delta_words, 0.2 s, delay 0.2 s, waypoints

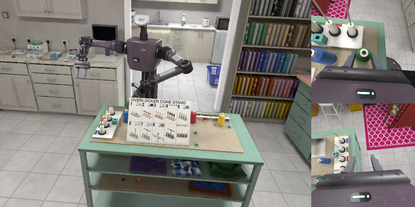R -547 649 1641, -4 82 -57, -100 0 8, 46. L -188 888 1717, -67 74 5, 7 0 100, 46. Base. Camera 1808, 2 46 89, 100 -4 0

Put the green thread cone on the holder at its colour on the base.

R away 1 L left 40 up 70 near 60 ccw 7 close 5 B500500500
